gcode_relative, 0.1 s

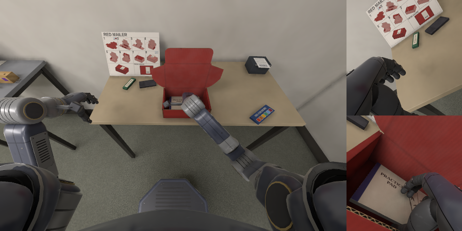R 537 -67 784, 18 -1 -98, 98 -6 18, 61, tips 15 10 124, 23 86 126, 6 85 125, -10 40 64, -21 39 57. L 427 356 890, 14 -4 -99, -99 -4 -14, 80, tips 15 1 125, 21 -94 125, 4 -95 125, -13 -94 122, -27 -95 107. Base. Head 0 55. Camera 104 1 1318, 57 0 -82, 0 -100 0

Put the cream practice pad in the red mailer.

T1 G91 G1 X-1.1 Y-0.4 Z4.4 A0.0 B0.7 C-0.2 S72.5
T1 M100 (middle) 0.0 1.3 0.5
T2 G91 G1 X20.0 Y-11.8 Z-3.3 A-1.2 B0.3 C0.6 S80.6
